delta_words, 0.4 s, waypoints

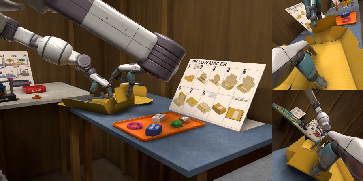R -83 236 1325, -38 89 26, -75 -46 48, 70, tips 21 -4 153, 21 118 155, 8 55 93. L -188 343 1433, -1 99 -13, -99 1 17, 80, tips 24 12 151, 22 -122 155, 9 -54 93. Base. Camera 362, 0 19 98, 100 0 0

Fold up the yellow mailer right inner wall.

R right 8 down 23 near 3 tipaway 0 close 4t500504500i500500500m500500500 L left 4 down 18 near 2 tipleft 1 close 15t503497501i500510502m500500500 B500500500
